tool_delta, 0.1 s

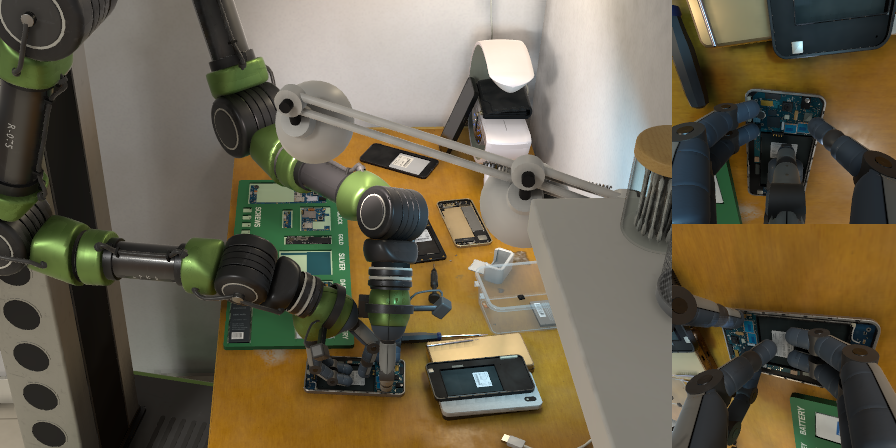R 28 1036 1077, 35 94 0, -94 35 -1, 8, tips 0 -15 146, 12 10 144, -12 10 144. L 77 1033 1080, 1 100 2, -6 2 -100, 44, tips 0 31 145, 12 -30 147, -12 -30 147. Base. Camera 1054, 0 58 81, 100 0 0

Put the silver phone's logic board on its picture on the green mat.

R500502506500500500506t500500500i500506503m500506503 L500500490500500500485t500468487i500526492m500526492 B500500500
